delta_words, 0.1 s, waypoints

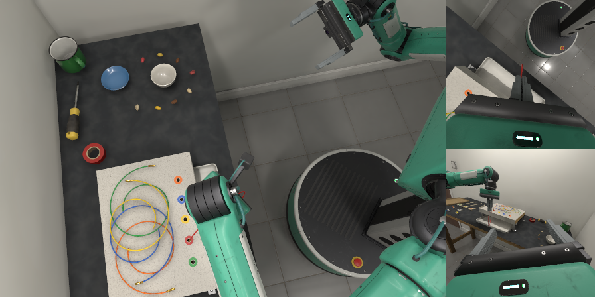R 204 672 496, -83 7 -55, -54 -34 77, 110. L 26 781 146, 23 95 20, 67 -1 -75, 1. Camera 1746, 0 95 32, 100 0 0

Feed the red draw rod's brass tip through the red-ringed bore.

R right 0 tipaway 0 L left 4 up 4 near 4 tipaway 3 tipright 3 close 1
